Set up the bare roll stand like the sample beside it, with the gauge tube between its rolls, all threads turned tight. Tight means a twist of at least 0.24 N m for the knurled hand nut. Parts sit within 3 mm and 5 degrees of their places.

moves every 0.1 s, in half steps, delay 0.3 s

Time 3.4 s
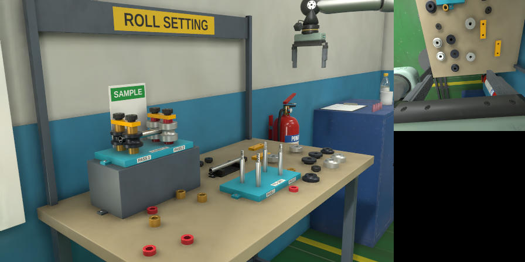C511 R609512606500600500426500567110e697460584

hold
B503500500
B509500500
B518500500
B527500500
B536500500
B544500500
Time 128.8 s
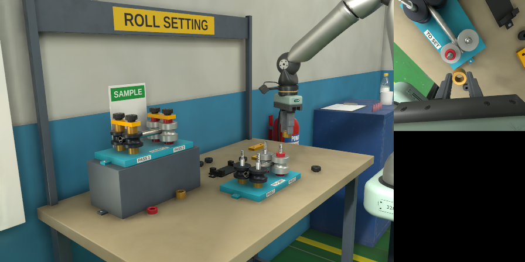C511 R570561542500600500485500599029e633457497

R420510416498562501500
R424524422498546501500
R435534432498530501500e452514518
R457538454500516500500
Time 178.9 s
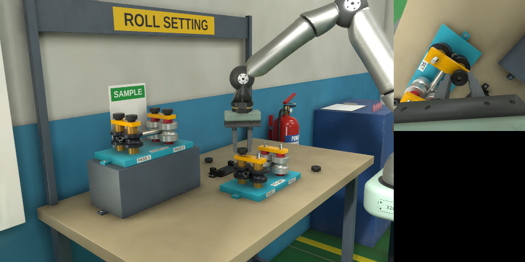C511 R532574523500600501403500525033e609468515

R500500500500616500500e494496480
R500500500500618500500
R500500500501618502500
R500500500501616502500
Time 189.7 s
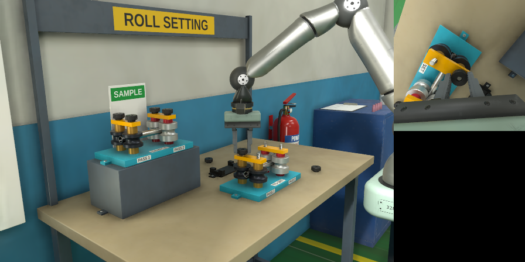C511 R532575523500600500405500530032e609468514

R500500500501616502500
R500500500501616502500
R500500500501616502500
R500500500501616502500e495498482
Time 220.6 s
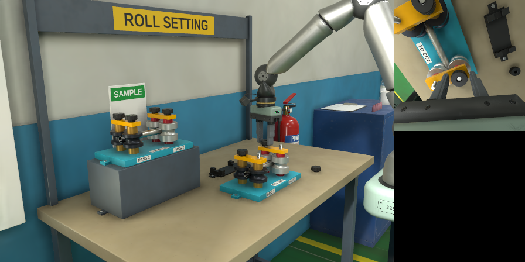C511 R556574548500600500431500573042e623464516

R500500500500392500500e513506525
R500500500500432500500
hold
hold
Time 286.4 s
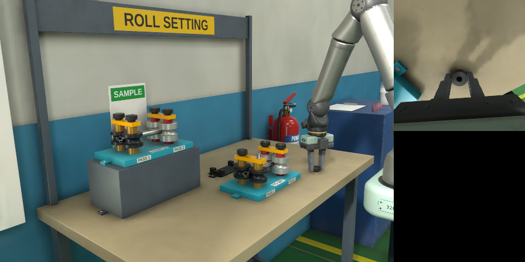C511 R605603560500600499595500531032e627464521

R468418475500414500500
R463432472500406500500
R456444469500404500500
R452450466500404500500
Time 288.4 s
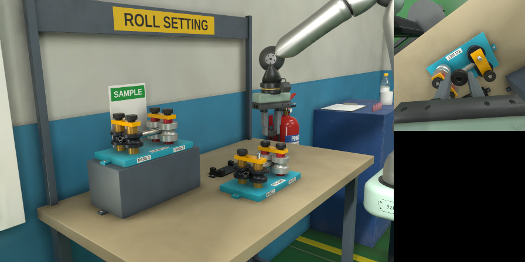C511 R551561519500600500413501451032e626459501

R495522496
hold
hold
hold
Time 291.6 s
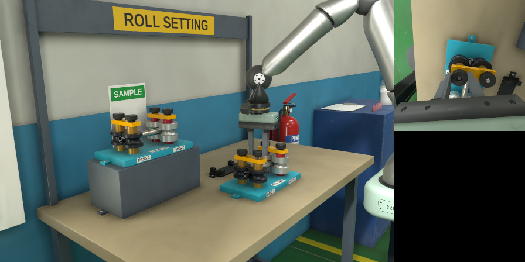C511 R544574513500600500426500567032e615462500

R499502498500616500500
R499502498500616500500
R497502499500618500500
R497502499500618500500
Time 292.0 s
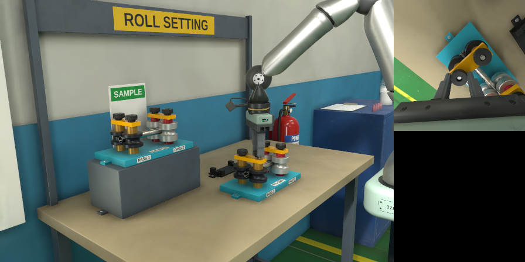C511 R544574513500600500495500600032e615461498

R497502499500616500500
R497502499500616500500
R497502499500618500500e497500492
R497502499502618499500
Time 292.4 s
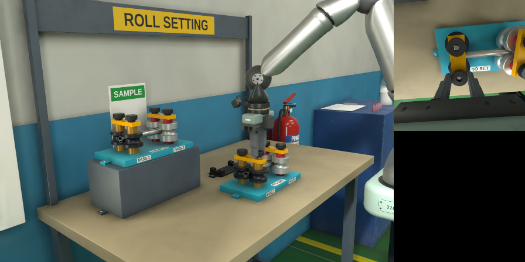C511 R544574512500600500582500558032e613461494

R497502499502616499500
R499502498502616499500
R500502500500618500500
R500502500500610500510
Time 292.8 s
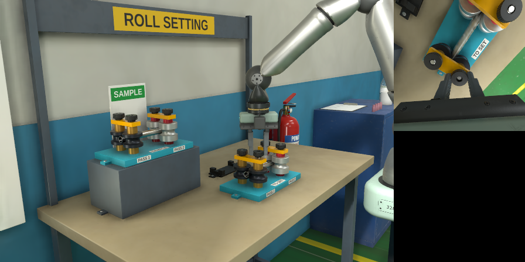C511 R543574512500600500596500472032e613462491

R499502498502568499500
hold
hold
R501500502500492500500
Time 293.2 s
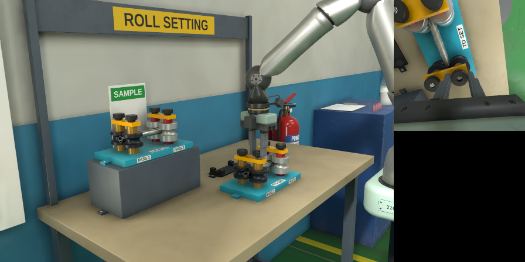C511 R543574512501600500545500411042e611462488

R501498502500450500500
R500498500498406501500e509498518
R500498500498386501500
R499500503500384500500
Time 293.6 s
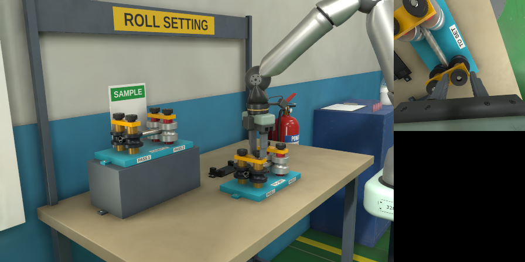C511 R543574512501600500544500410042e611462488

R499500498500384500500
R500500500500382500500
R501500502500382500500
R500500500499384498500
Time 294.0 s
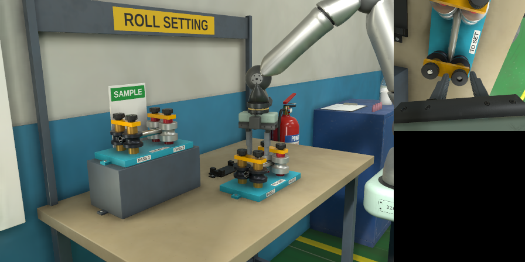C511 R543574512500600500595500468042e613462491

R500500500499384498500e503500519
R500500500500382500500
R500500500500384500500
R499500498500384500500
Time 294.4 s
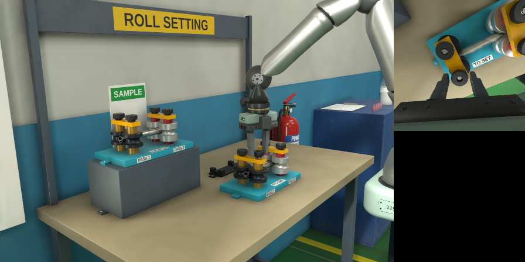C511 R543574512501600500577500563042e614461495

R500502500500384500500
R500500500499384498500
R500500500499382498500
R500500500500382500500e506502520
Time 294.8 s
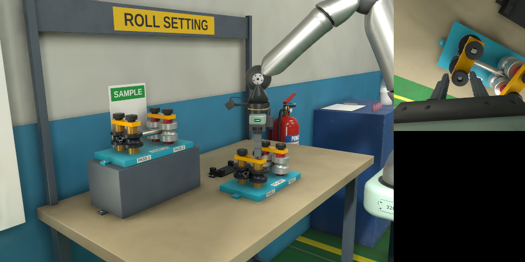C511 R543574512500600500510500600042e614461497

R500500500500384500500
R501500502500384500500
R500500500500382500500
R500500500499384498500
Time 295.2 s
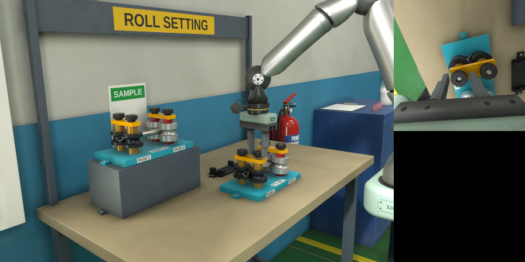C511 R543574512500600500421500561042e615462502

R500500500499384498500
R500500500498392501500
R500500500498434501500
R500500500500478500500
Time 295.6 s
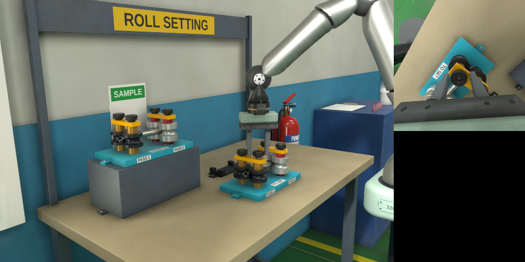C511 R543574512501600500403501476042e616462505

hold
R500500500500500500500
hold
R500500500500500500460
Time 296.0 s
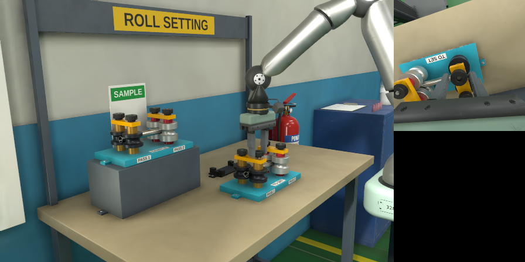C511 R543574512501600500420501439042e616463507

R502500499500504500460
R499500498500514500467
R499500498500554500500e501500497
R499500498501596502500
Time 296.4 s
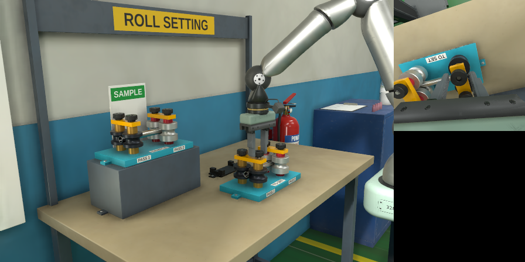C511 R543574513501600500420501440032e616463507

R499500498501614502500
R499500498501616502500
R499500498500616500500
R499500498500618500500
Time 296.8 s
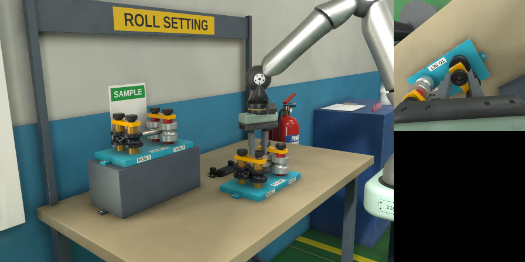C511 R543574513501600500401501486032e616462504

R499500498501618502500
R499500498500618500500
R499500498500616500500
R497500499503616501500e496498490
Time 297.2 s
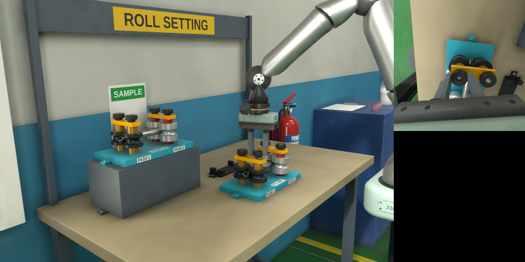C511 R544574513501600500427500569032e615462500

R497500499502618499500
R497500499501618502500
R497500499501616502500
R497500499503616501500
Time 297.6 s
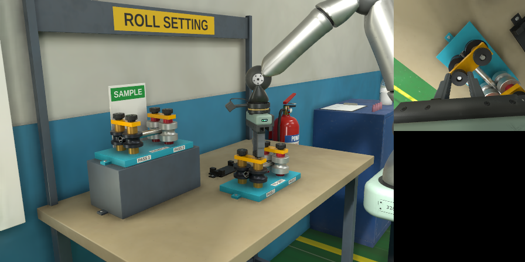C511 R544574513501600500508500600032e614462497

R497500499503618501500
R497500499502618499500
R497500499500618500500
R498500501503618501500e499500491
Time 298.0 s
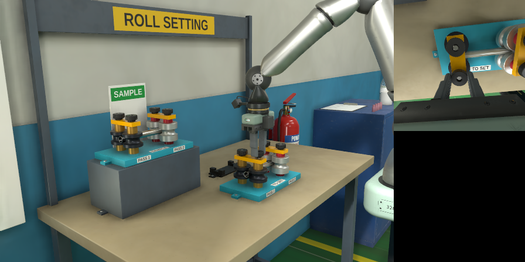C511 R543574512500600500583500556032e613461494

R498500501502618499500
R500500500500616500500
R499500498500616500500
R499500498500610500510
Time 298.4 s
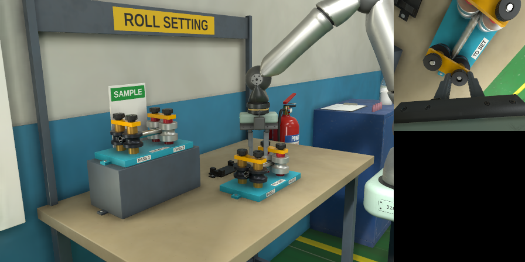C511 R543574512501600500595500469032e612462491

R499500498500566500500
R500500500500522500500
hold
R500500500500492500500
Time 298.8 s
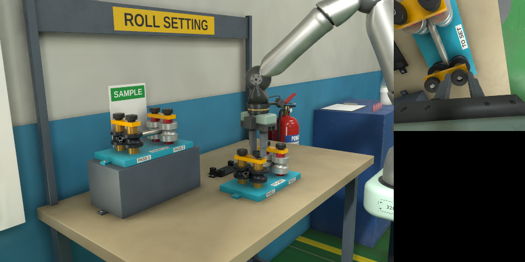C511 R543574512500600500543500410042e612462488

R500500500500450500500
R500500500500406500500
R500500500500386500500
R500500500500382500500
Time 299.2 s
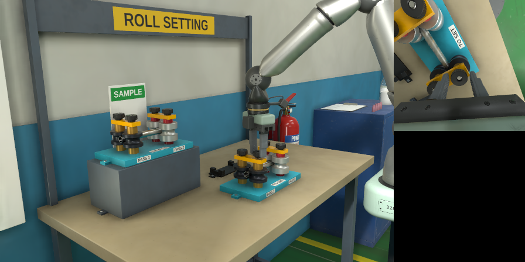C511 R543574512500600500546500411042e612462489

R500500500500384500500e506500520
R500500500500384500500
R501500502499384498500
R500500500499384498500
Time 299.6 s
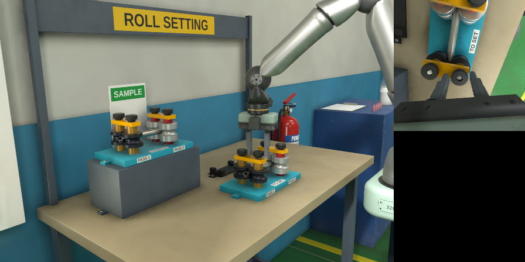C511 R543574512500600500597500477042e613462492

R500500500500384500500
R500500500500382500500
R500500500499382498500
R500500500499384498500
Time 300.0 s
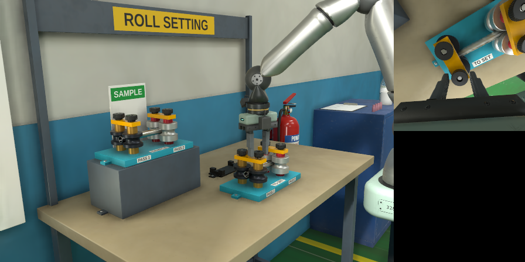C511 R543574512501600500579499561042e614462495

R500500500500384500500
R500500500498384501500e506500520
R500500500499382498500
R500500500500382500500
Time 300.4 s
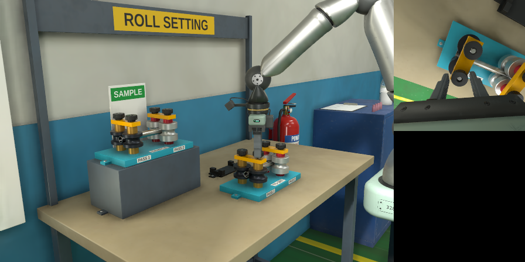C511 R543574512501600500501499600042e614462497

R499500498500384500500
R500500500500384500500
R500500500500384500500
R500500500499384498500e506504525
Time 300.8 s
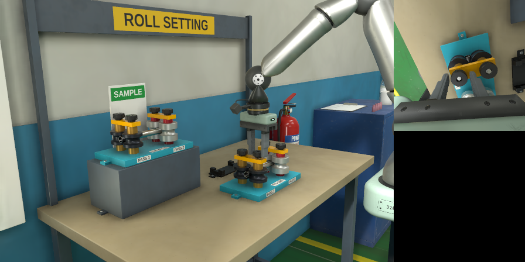C511 R543574512500600500422500563042e615462501

R500500500499382498500
R501500502500392500500
R502500499500434500500
R500500500500478500500
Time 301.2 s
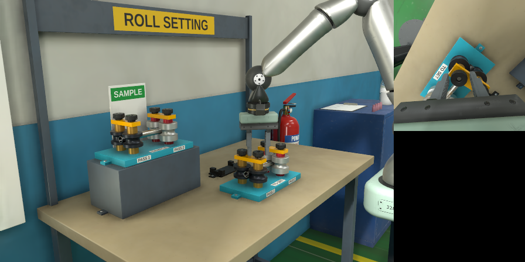C511 R543574512501600500402501479042e616463506

hold
R500500500
R500500500500500500460
R500500500500502500460
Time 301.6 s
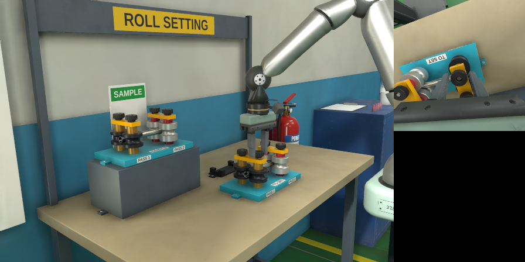C511 R543574512501600501419501442042e616463507

R500500500500514500460
R499500498500554500500
R499500498500596500500
R499500498500614500500
